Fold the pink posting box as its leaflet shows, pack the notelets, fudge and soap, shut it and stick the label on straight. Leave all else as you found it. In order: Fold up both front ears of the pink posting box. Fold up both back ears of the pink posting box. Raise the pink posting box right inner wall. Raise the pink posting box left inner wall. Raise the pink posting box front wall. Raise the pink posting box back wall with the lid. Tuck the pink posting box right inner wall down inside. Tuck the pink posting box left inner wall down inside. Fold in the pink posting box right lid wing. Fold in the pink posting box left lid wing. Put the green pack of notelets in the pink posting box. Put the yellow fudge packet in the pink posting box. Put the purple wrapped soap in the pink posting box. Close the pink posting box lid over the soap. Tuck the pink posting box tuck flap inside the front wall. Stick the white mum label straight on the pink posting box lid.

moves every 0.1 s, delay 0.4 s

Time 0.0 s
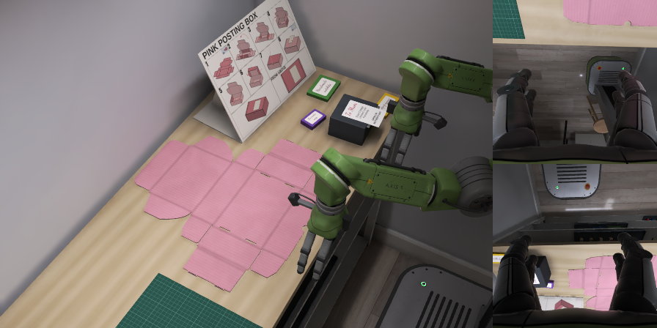C548 R594780514500600500450500413126t518426647i518574647m482574647r482426647e667737530 L539780438500600500550500587126t518574647i518426647m482426647r482574647e614736444

R501500500 L501499500
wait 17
R500500503500501500500 L501500503500501500500t500499500i500501500m500501500r500499500
R495504516500506500500t500506500i500494500m500494500r500506500 L498504514500505500500t500494500i500506500m500506500r500494500
R490509530500511499500t500512500i500489500m500489500r500511500 L495508527500509499500t500488500i500512500m500512500r500488500
R489511539500514498500t500511500i500489500m500489500r500511500 L495509534500511499500t500489500i500512500m500512500r500489500
R489509544502513499500t500509499i500490499m500490499r500510499 L496509536500513499500t500491500i500511500m500511500r500489500
R484507559512503504500t500506500i500489500m500489500r500511500 L499508540500519499500t500494500i500511500m500511500r500489500
R477503575522492508500t500505500i500489500m500489500r500511500 L502508543501525499500t500495500i500511500m500511500r500489500
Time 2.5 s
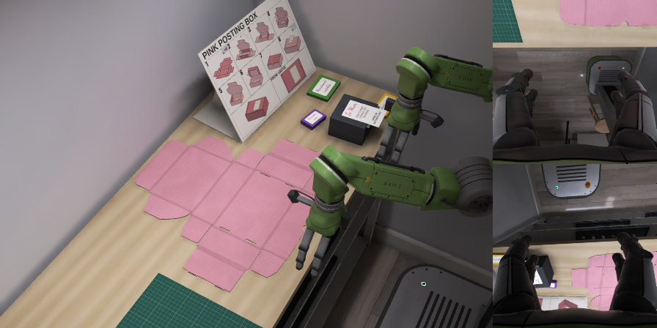C548 R593781518501600500445500416124t518430647i518570647m482570647r482430647e667737530 L539781441501600500554500584124t518570647i518430647m482430647r482570647e613737445

R473495586530485508500t500505500i500488500m500488500r500512500 L504507544501529500500t500495500i500511500m500511500r500489500
R473486590535481506500t500507500i500489498m500489498r500511498e493502504 L506507544501531500500t500493500i500511497m500511497r500489497e495508508
R474476588537479503500t500508500i500489493m500489493r500511493e498498502 L508507542501531499500t500492499i500511492m500511492r500489492e495509509
R476468584538479500500t500508500i500488487m500488487r500512487 L509507540501530499500t500491500i500512487m500512487r500488487
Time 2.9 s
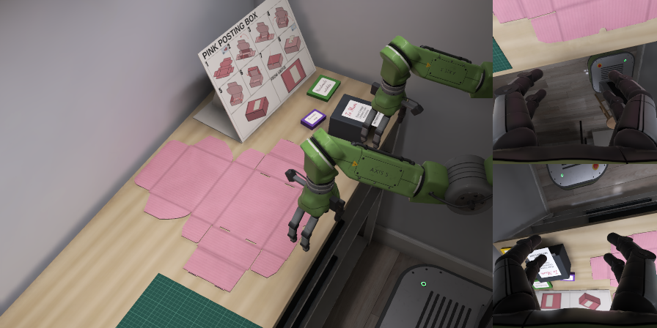C548 R586785540499600510437507423097t518442647i518555647m482555647r482445647e662739531 L537785457503600499572499569096t518558647i518445647m482445647r482555647e611738447

R479460578539479497500t500509497i500488486m500488486r500512486 L510506536501529499500t500491497i500512487m500512487r500488487
R481455571540479494500t500509494i500490491m500490491r500510491 L510505533502528499500t500491493i500510491m500510491r500490491
R483450562540480491500t500509490i500496496m500496496r500504496 L510504529502527499500t500491490i500503496m500503496r500496496
R484446555540481489500t500511487i500497499m500497499r500503499 L510504525501526500500t500489487i500502499m500502499r500497499
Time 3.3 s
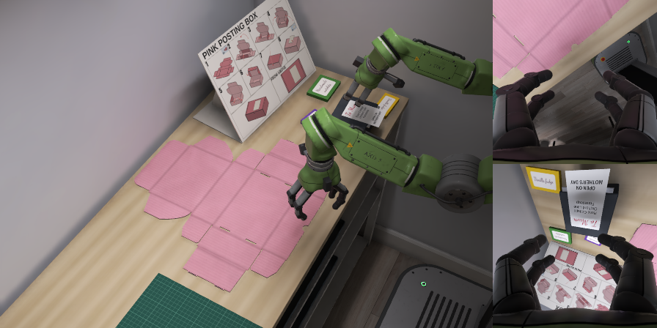C548 R574778578485584551458541419073t518451647i518540642m482540642r482460642e659740533 L539789475503600498595498531072t518549646i518460642m482460642r482540642e609741450

R484444545540482486500t500511490 L508504521501524500500t500490492r500499500
R484444536540483484500t500508499i500491497m500491497r500509497 L507504516501523499500t500493500i500510497m500510497r500491497
R483444526540483482500t500494505i500499500m500499500r500501500 L505502512501521499500t500506505i500501500m500501500r500499500
R483447517540484480500t500497500 L503502508501520500500t500502499
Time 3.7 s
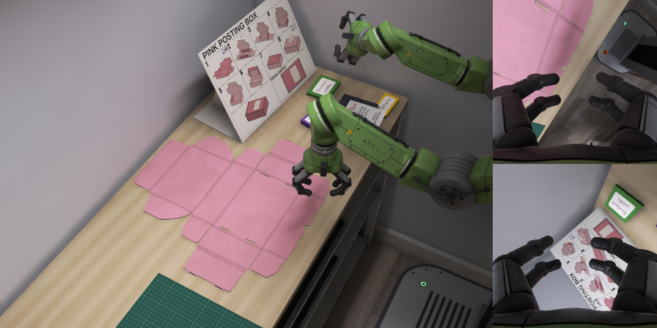C548 R566759608473550582485582445050t518463639i518529631m482529631r482471631e656741535 L543791489503600498599496491050t518536638i518471631m482471631r482529631e608743454

R481450507540485479500t500501495 L501501504501519500500t500499495
R480455499540486478500t500505495 L499501500501517500500t500495495
R479462490540486476500i500501500m500501500r500499500 L497501496501515500500r500501500
R477469482540486475500t500503500i500499500m500499500r500501500 L495501493501514500500t500497499i500502499m500502499r500498499
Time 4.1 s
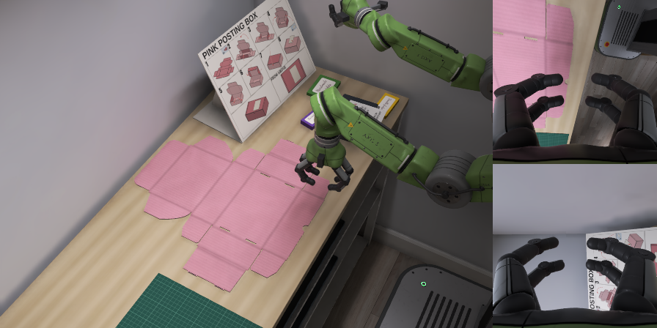C548 R558735623458509590516599497041t518468636i518525630m482525630r482475630e655742538 L545793496503600497591496459041t518532636i518475630m482475630r482525630e607744456

R477476475540486475500t500501500i500501500m500501500r500499500 L493499490501514500500t500499500i500499500m500499500r500501500
R476484469540486475500 L493499489501514500500
R474494459540485475500i500501500m500501500r500499500 L496499492501515500500i500499500m500499500
R472502451540483475500 L498499496500516500500
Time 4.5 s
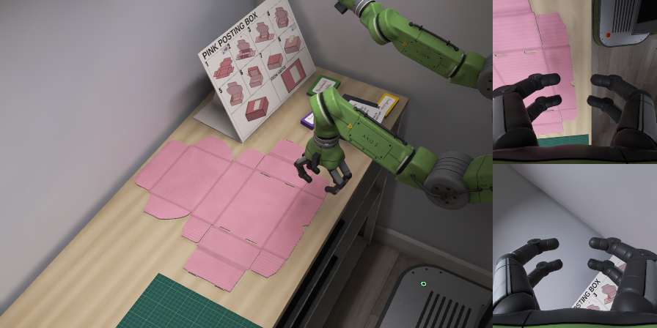C548 R549717623439479577541574553040t518472631i518527631m482527631r482473631e655743540 L544793495503600498578496438040t518528631i518472631m482472631r482527631e607746456

R474512446540482475500 L499500499500517500500
R477520445540482475500 L500500500500517500500
R483530446540481475500e498505501 L500499500501517500500
R489536448540480476500e498501502 L500499500501517500500
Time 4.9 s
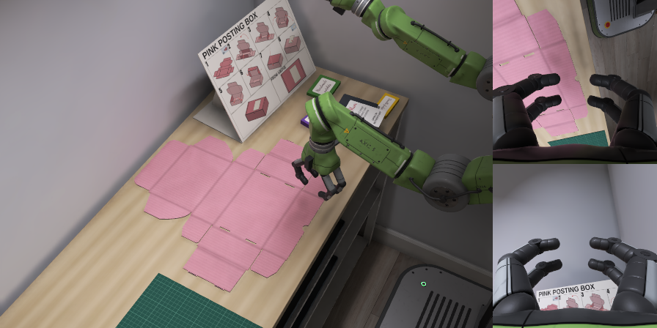C548 R538712608417470547544517588040t518472631i518528631m482528631r482472631e656745541 L542793492503600499563497422039t518527631i518472630m482472630r482528630e606747455

R496543452539479477500 L501499500501517501500
R502549457539478476500 L501499500500517501500
R510553463538478476500 L500499500500517500500
R517556469538477477500 L500500500500517500500
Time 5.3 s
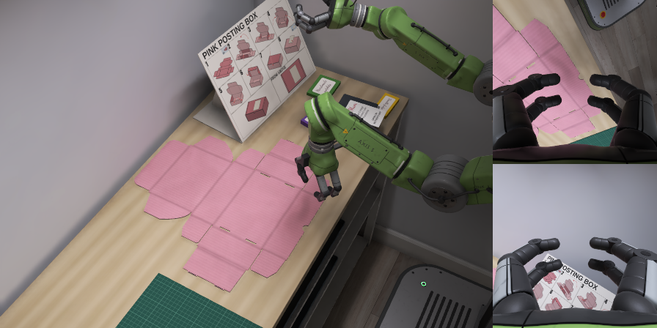C548 R528722586402486511516453587040t518472631i518528631m482528631r482472631e655749541 L541793492503600499542498409039t518527631i518472630m482472630r482528630e605747456

R525559475536475476500 L500500500501518500500
R532559482535474475500 L500499500501518500500
R539556490534473475500 L500499500500517501500
R545554497533473475500 L500499500500517501500
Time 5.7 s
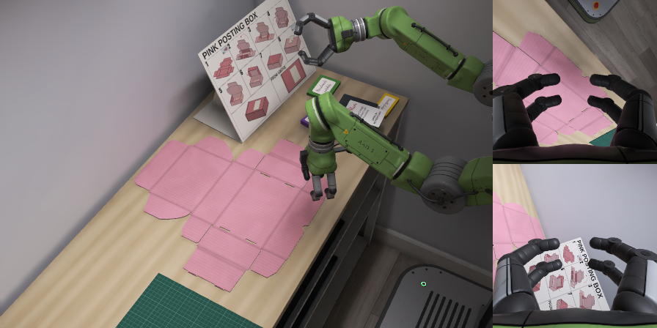C548 R530744569404521484474416548040t518472631i518528631m482528631r482472631e655750541 L541793492502600499518499402039t518527631i518472630m482472630r482528630e605749456

R551549504531472474500 L501500500500517500500
R556545510529471473500 L500499500501517500500
R560538518527471472500 L500499500501518500500
R563530523525471471500 L500499500500518501500
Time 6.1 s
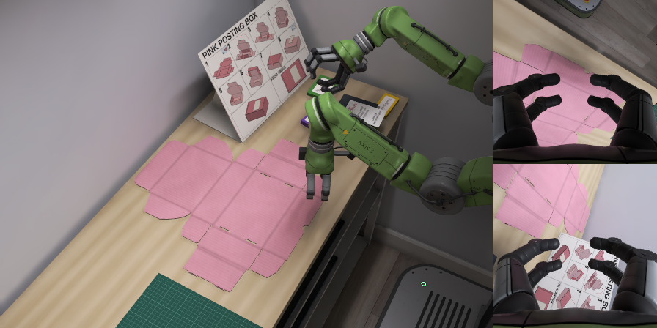C548 R544769563426562473439422489040t518472631i518528631m482528631r482472631e655749541 L541793492501600499492499400039t518527631i518472630m482472630r482528630e605750456

R566520528523470469500 L500499500500517501500
R563512529520472470500 L500499500500516500500
R541505520513482480500 L501500499500510500500
R516502507506493491500
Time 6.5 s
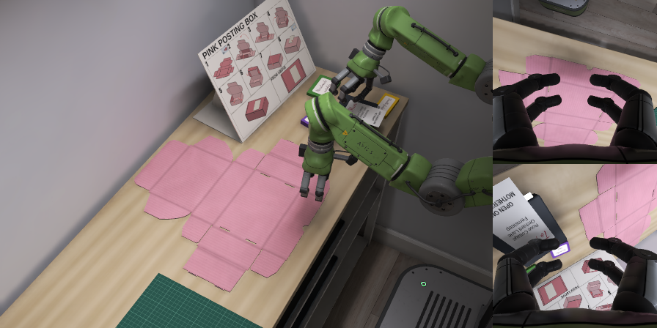C548 R569788569464592483432462437040t518472631i518528631m482528631r482472631e656748541 L540793493501600500467500406039t518527631i518472630m482472630r482528630e605751456

hold
hold
hold
R501499499
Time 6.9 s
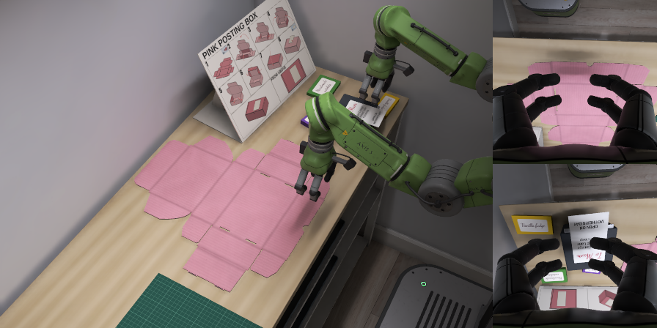C548 R590793580498600500449499414040t518472631i518528631m482528631r482472631e656746541 L540793493500600500450500413039t518527631i518472630m482472630r482528630e604752456

hold
R502499498 L501498500
hold
L501499499
hold
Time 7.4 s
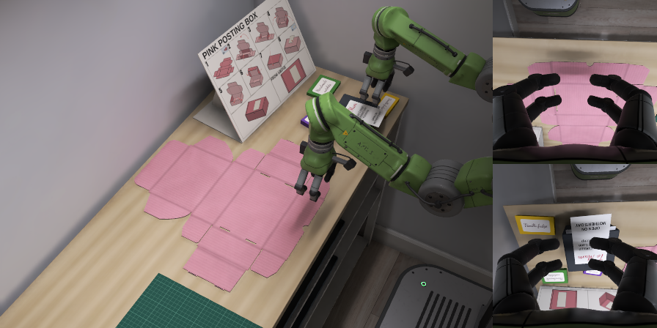C548 R590793580500600501450500413040t518472631i518528631m482528631r482472631e656746541 L540793493500600500450500413039t518527631i518472630m482472630r482528630e605752456

hold
B501503500
R501499500 B504511500
B509522500
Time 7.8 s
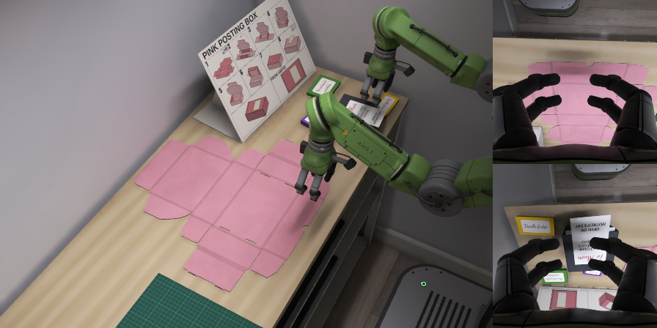C548 R590793579500600501450500413040t518472631i518528631m482528631r482472631e656746541 L540793493500600500450500413039t518527631i518472630m482472630r482528630e605752456

B514534500
B519545501
B522553501
L498501498 B524558501
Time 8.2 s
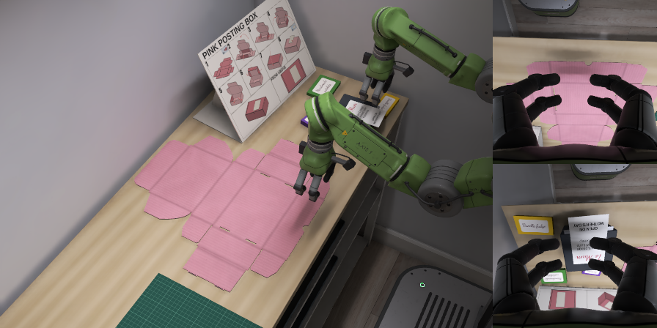C548 R589793578499600500450500413040t518472631i518528631m482528631r482472631e654746540 L539792491500600499450499413039t518527631i518472630m482472630r482528630e603752455

B524561500
B524561500
B523557501
B522552501
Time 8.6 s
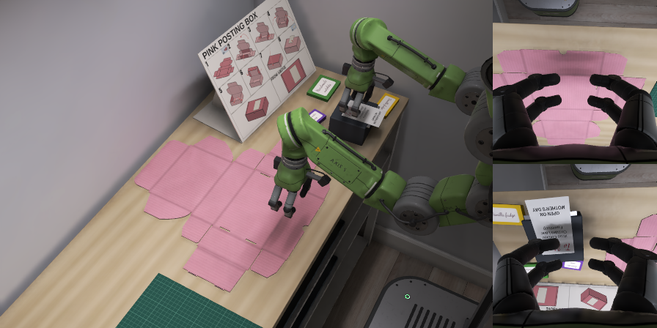C548 R571793564500600501450500413040t518472631i518528631m482528631r482472631e639746528 L521793478500600500451500413039t518527631i518472630m482472630r482528630e588752443

B519545501
B515536500
B510524500
B505512500
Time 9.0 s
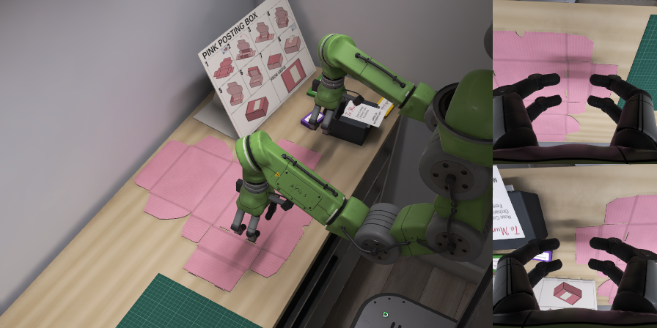C548 R550793547500600501450501413040t518472631i518528631m482528631r482472631e618746511 L500793461500600500451500413039t518527631i518472630m482472630r482528630e567752427

hold
hold
hold
hold
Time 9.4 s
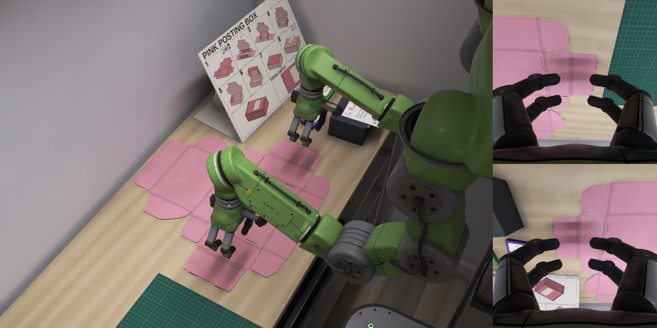C548 R537793538500600501450501413040t518472631i518528631m482528631r482472631e605746501 L488793451500600500451500413039t518527631i518472630m482472630r482528630e554752416

hold
hold
hold
hold
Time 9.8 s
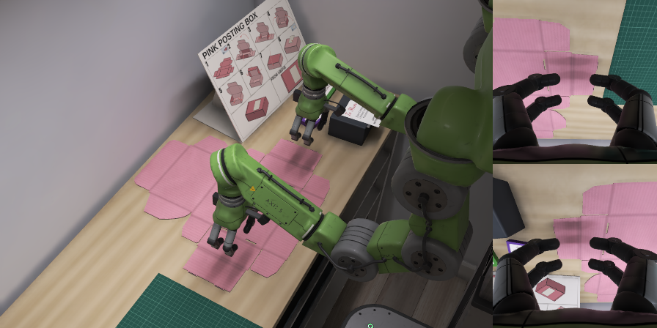C548 R539793539500600500450500413040t518472631i518528631m482528631r482472631e604746501 L489793452500600499451499413039t518527631i518472630m482472630r482528630e553752416

hold
R510515491498500501500 L514514499502500499500
R517531481495500503500 L525531497505500497500
R521539475494500503500 L531539495506501497500
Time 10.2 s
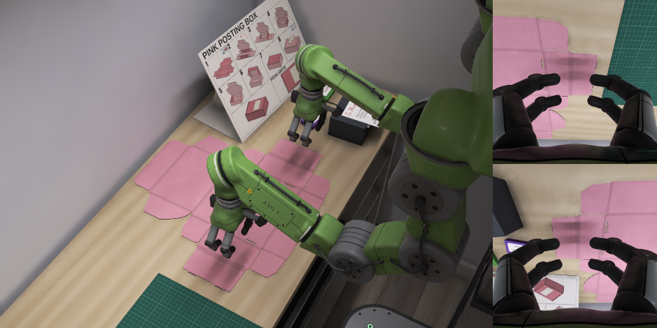C548 R538793539500600501450501413040t518472631i518528631m482528631r482472631e604746501 L488793452500600500451500413039t518527631i518472630m482472630r482528630e553752416

R520537475494500503500 L531537495506501497500
R520537476494500503500 L531537495506500497500
R519535479495501503500 L529535496505500497500
R513522487497501502500 L518522498503500498500
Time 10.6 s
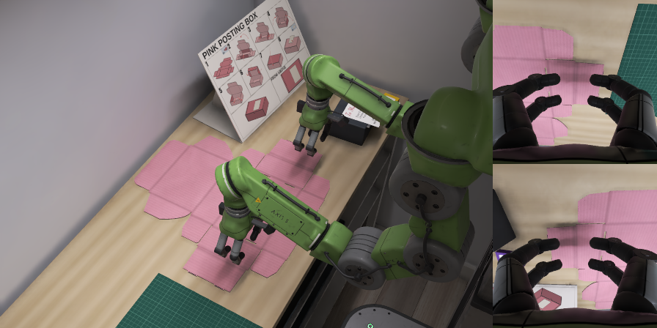C548 R542801534498600496450495413040t518472631i518528631m482528631r482472631e608749498 L495801452503600504451505413039t518527631i518472630m482472630r482528630e558755413

R505508495 L507508499
L501500500501500500500
hold
hold
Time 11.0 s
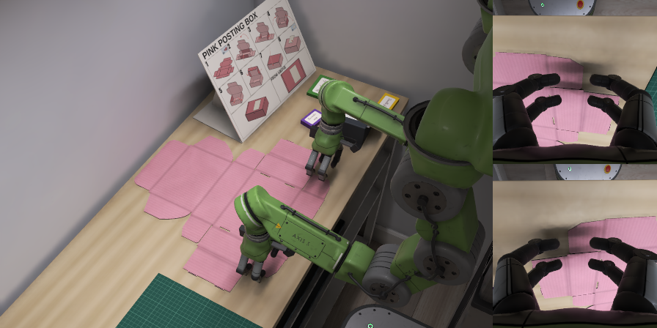C548 R550816524494599489450487414040t518472631i518528631m482528631r482472631e619754492 L507816450507599511450513414039t518527631i518472630m482472630r482528630e569759407

hold
R500505499 L500504500
R499510499 L500510500
R499513499 L500513501
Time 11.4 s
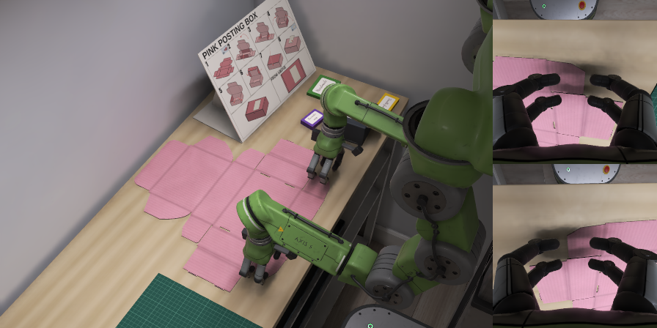C548 R550817524494599488450486414040t518472631i518528631m482528631r482472631e620754491 L508817450507599512451514414039t518527631i518472630m482472630r482528630e571760406

R499512499 L501513501
R499512498500499501500 L501512501
R499511498 L501511500
R500507499 L500506500
hold
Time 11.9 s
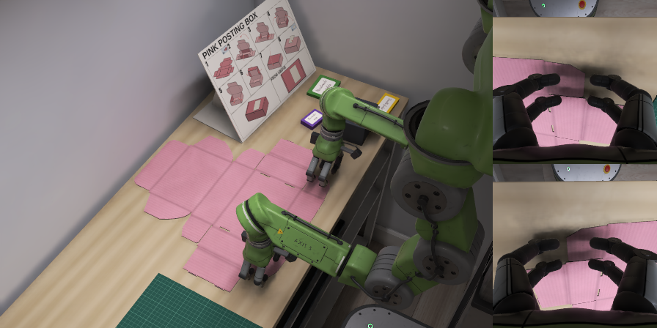C548 R550821524494599488450486414040t518472631i518528631m482528631r482472631e620755491 L507820450508599512451514414039t518527631i518472630m482472630r482528630e570761406

L501501500t500501500
hold
Rt500499501
R499501496 L503501503r500500501
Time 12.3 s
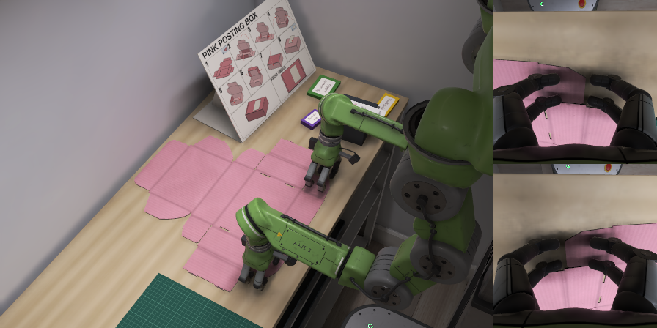C548 R549825523493599488451486414039t518473630i518528631m482528631r482472630e619756492 L507825451507599512451514414039t518527630i518472630m482472630r482528630e570761406

R497500493 L505500506t500501501
R496500491 L506499508
R496498491 L506498507
R497493493 L504493505
R498489494 L504488504t500499500i500502500m500502500r500496499
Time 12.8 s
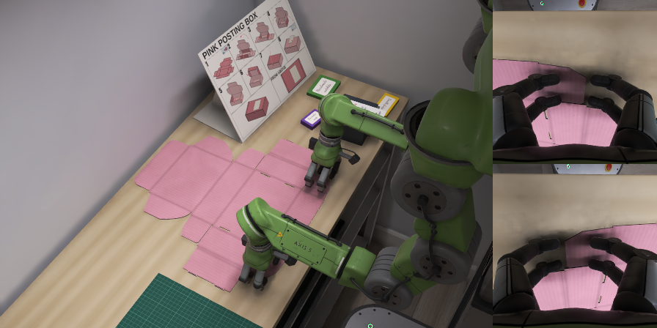C548 R549825523493599488451487414040t518472630i518528631m482528631r482472630e619756492 L507825451507599512451514414040t518528630i518472630m482472630r482528630e570761406

R498485494i500494498m500494498r500508498 L503485505t500496499i500506499m500506499r500491497
R497485493t500505498i500493498m500493498r500509497 L504485506t500495498i500506498m500506498
R496486492i500493498m500493498r500510496 L505486508i500505498m500505498r500489496
R495486490t500506498r500511496 L506487510
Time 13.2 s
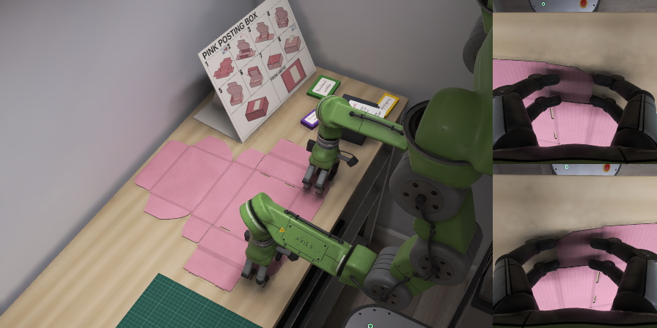C548 R547823520494599489451487414044t518468632i518528631m482528631r482468632e619756492 L509823454507599511450513414044t518532632i518472630m482472630r482532632e570761406

R494487488497500501500t500505499i500499500m500499500r500509497 L507487511503500498500i500500501m500500501r500491497
R493488487494500503500i500501500m500501500r500508498 L508488513506500497500i500499501m500499501
R492489486491500504500 L509489514508500495500t500496500
R492490484490500505500t500503500 L510490515509501494500
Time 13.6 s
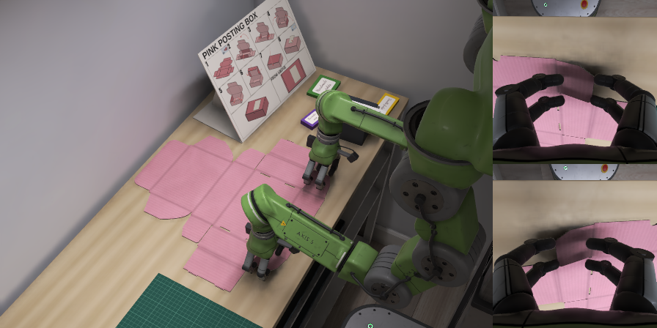C548 R547817519493599489451487414039t518467632i518522629m482522629r482468631e620754491 L510817455507599511451513414039t518533632i518478629m482478629r482532631e570760406

R491492483489500506500t500505499r500508499 L510492516510501493500t500495500r500492500
R491494484489500506500t500504500i500497499m500497499r500509499 L510494516511500493500t500496500i500504499m500504499r500491500
R493497487491499505500t500503501i500496499m500496499r500508500 L508497512509500494500t500497501i500505499m500505499r500492500
R496500491492499504500t500503501i500493499m500493499r500506500 L505500508507500496500t500498501i500507498m500507498r500493500
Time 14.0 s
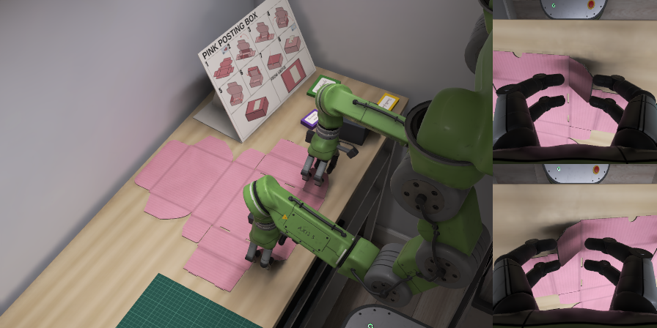C548 R545811515490598484451481415036t518469630i518521629m482521629r482470629e619752492 L512810459509598517451519415036t518530629i518478629m482478629r482529629e570758406

R497502493493500504500t500503501i500493499m500493499r500506500 L504502505506500496500t500497500i500507498m500507498r500493499
R498502494494500504500t500503500i500492498m500492498r500506499 L504502505507500496500t500495499i500508498m500508498r500493499
R497503493493500504500t500506499i500493498m500493498r500506500 L505503507508500496500t500494499i500507498m500508498r500494499
R496506490491500505500t500506499i500494499m500494499r500506500 L506505508508500496500t500494499i500506499m500506499r500494499
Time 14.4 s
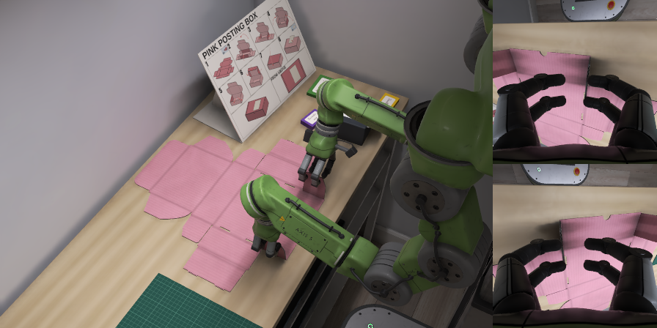C548 R541807509483594471453467418027t518477628i518520628m482520628r482479627e619752492 L515807465517594529453533418027t518523628i518480629m482480629r482520628e570758406

R494510487491500505500t500501503i500507504m500507504r500494505 L508509512509500495500t500499502i500493504m500493504r500507504
R493514485492500505500r500491506 L509514514508500495500r500510506
R493519486493500504500r500489506 L508519513507500496500r500512506
R494522489495500503500r500493503 L507522510505500498500t500501501r500508504
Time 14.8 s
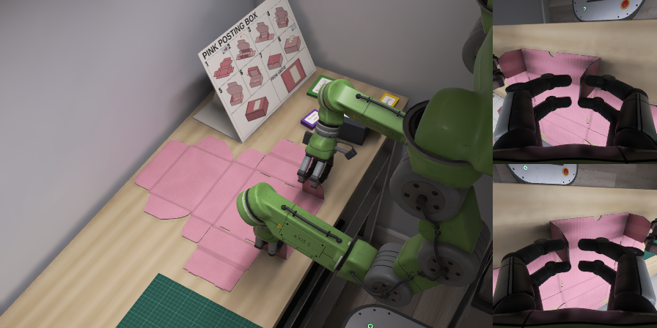C548 R539808506478590463455457422014t518481628i518511626m482511626r482487626e620752491 L517808468522590538455544422013t518518628i518489626m482489626r482512626e570758406

R498521494r500495502 L504521505503500499500
R500517498 L502518501
R502510500500500501500r500498501 L501510499r500501500
Lr500502501
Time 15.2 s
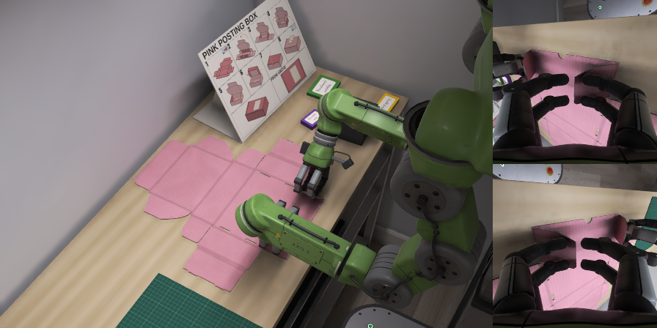C548 R536813501473584452458445428018t518483631i518517630m482517630r482482631e619754492 L520813474528584547459555427018t518517630i518483630m482483630r482518631e570760406

R501506499r500497501
Rt500498501
Rt500497501 Lt500502501
Lt500503502
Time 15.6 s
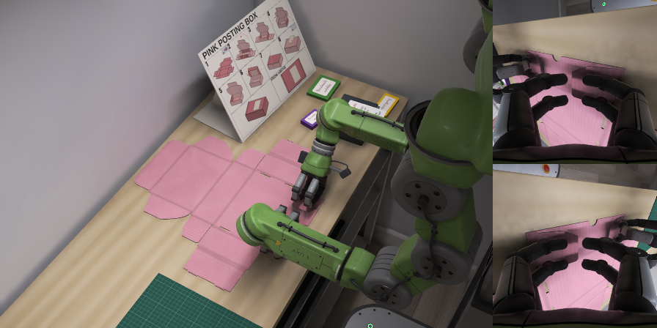C548 R535819499471582451459443428018t518483630i518518630m482518630r482481631e619756492 L521819475528582550459557429019t518517630i518482630m482482630r482519631e570761406

R501502500499500499500t500493502i500503500m500503500r500494502 L501502498500500499500t500506502i500497500m500497500r500506501
R505490506504500497500t500492502r500492502 L498490492495500502500t500507502r500507501
R509477513509500494500t500493502 L493477486491500505500
R507473515510500494500t500495500i500504500m500504500r500492500 L490473487490500506500t500506500i500496500m500495500r500506500
